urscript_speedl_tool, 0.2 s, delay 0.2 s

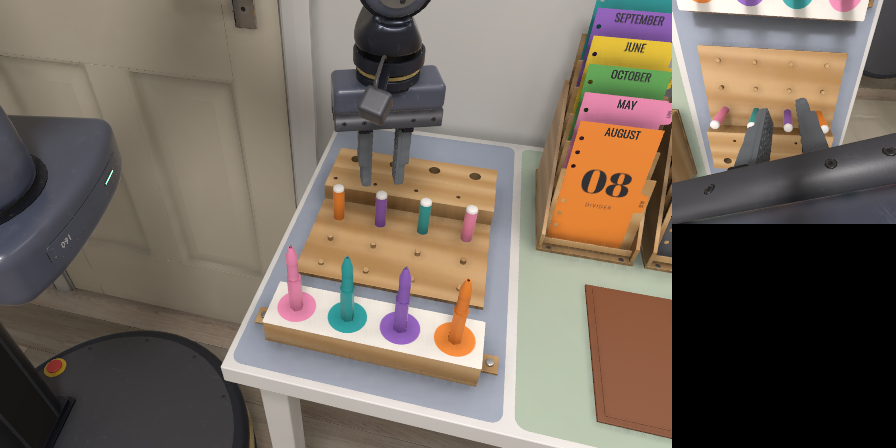R 47 382 492, 0 100 0, -100 0 -8, 26. Base. Camera 537, -1 69 73, 100 2 0

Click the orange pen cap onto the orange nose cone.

speedl(in_tool([-0.163, 0.002, 0.089, 0.03, -0.01, -1.74]), a=5)
rq_move(194)
set_base([0.000, 0.000, 0.00])
